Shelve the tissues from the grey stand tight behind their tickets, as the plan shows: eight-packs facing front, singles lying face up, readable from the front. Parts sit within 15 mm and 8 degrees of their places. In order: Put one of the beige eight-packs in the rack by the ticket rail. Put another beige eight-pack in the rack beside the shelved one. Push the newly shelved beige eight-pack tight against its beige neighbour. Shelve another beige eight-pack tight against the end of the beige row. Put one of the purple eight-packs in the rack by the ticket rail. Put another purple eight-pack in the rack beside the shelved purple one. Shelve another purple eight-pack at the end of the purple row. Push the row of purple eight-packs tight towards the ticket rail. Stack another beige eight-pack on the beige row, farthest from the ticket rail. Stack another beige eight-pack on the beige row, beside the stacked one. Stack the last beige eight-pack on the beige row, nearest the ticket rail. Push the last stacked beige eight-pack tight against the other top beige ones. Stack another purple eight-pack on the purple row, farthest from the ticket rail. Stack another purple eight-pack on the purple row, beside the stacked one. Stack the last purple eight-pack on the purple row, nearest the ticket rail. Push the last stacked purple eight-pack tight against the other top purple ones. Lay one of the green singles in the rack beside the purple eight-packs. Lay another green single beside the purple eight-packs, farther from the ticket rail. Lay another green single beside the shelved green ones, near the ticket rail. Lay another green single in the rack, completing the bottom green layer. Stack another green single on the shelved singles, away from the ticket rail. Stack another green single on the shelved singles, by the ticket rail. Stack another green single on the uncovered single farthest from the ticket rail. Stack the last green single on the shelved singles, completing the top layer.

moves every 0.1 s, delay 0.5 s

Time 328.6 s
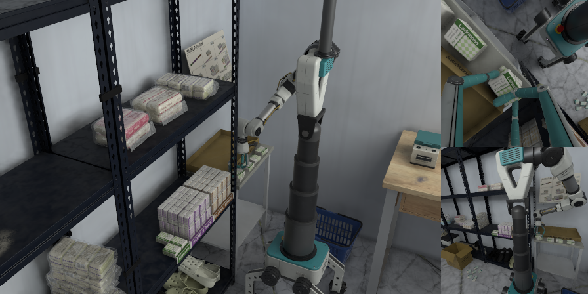C529 R526848802500600500484500401068t500458700i469482657m463524700e594737851

R504491505
R507484511
R507484512
hold
R502495502
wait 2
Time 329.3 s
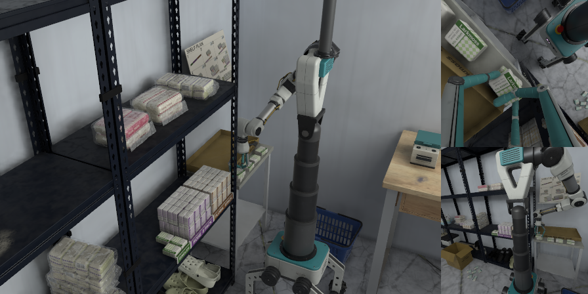C529 R526847803500600500484500401068t500459700i469482657m463524700e594737851

hold
R518499490500504500500
R535499479500509500500
R551499463500516499500
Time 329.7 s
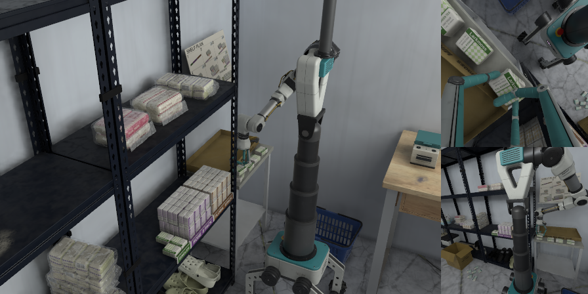C529 R528843806499600500484500401068t500459700i469482657m463524700e596735855

R555499449500522500500
R543499436500526500500e520528475
R525499428500528500500
R505499431500527500500
R493499441500523499500
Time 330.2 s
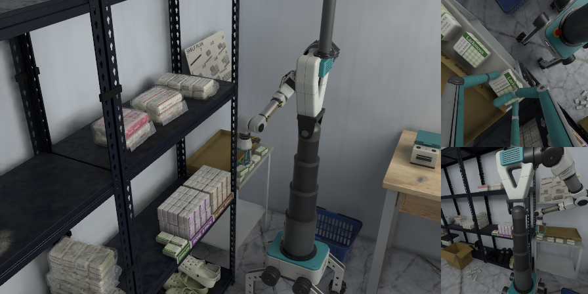C529 R532843804500600500480500402068t500459700i469482657m463524700e599736855

R491499460500516499500
hold
hold
hold
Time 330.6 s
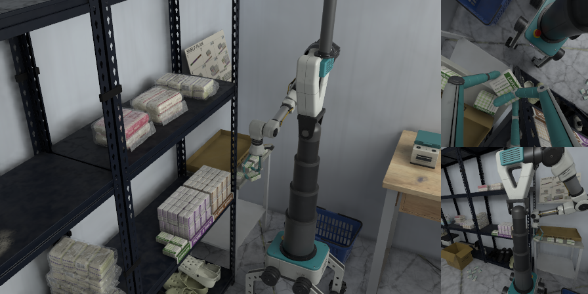C529 R546843786500600500456500410068t500459700i469482657m463524700e606744848

hold
hold
B500502500
B500507500
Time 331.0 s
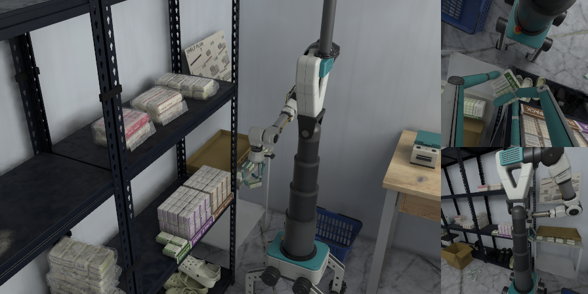C529 R544843771501600500439500421068t500459700i469482657m463524700e603751837

B500516500
B500525500
R498499496501500500500 B500533500
B500541500
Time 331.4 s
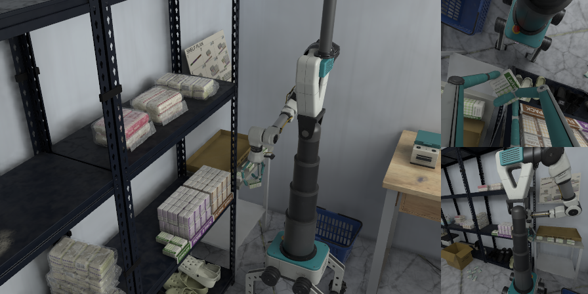C529 R543843771501600499438500421068t500459700i469482657m463524700e603751837

R499499497 B501547500
B501553499
B500558499
B500563500
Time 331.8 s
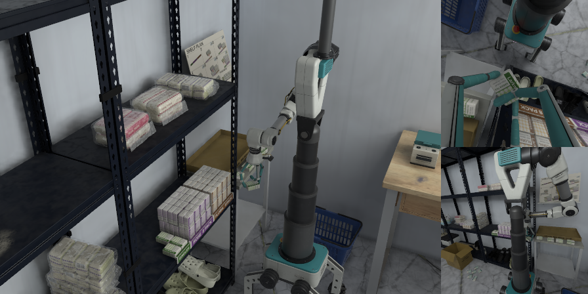C529 R541843767500600499438499421068t500459700i469482657m463524700e600752831

B500566500
B500569500
B500571500
B501573500
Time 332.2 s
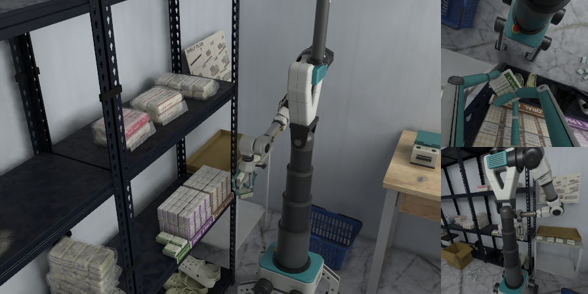C529 R531843748500600500438500421068t500459700i469482657m463524700e590752813

B501573499
B500571499
B500568500
B500565500
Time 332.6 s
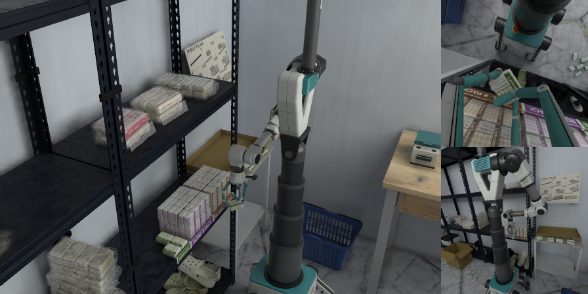C529 R516843720500600500438500421068t500459700i469482657m463524700e577752789

B500561500
B500556500
B501550500
B501544500
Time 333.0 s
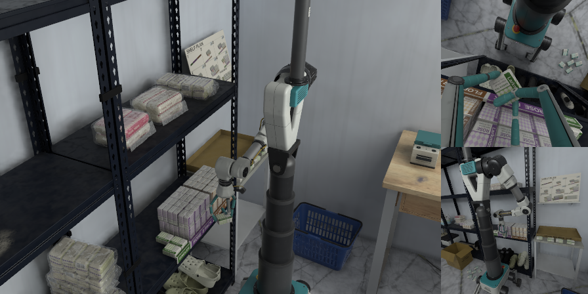C529 R502843693501600500438500422068t500459700i469482657m463524700e563752762

B500536500
B500529500
B500521500
B500512500
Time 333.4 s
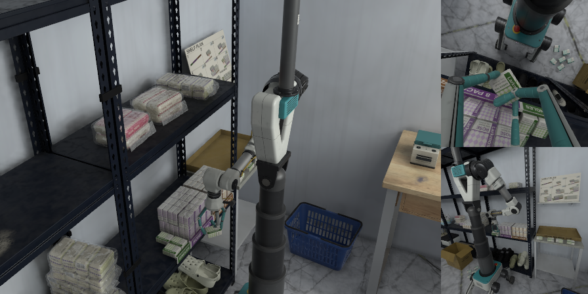C529 R490843671501600500438500422068t500459700i469482657m463524700e551751739

hold
hold
hold
hold
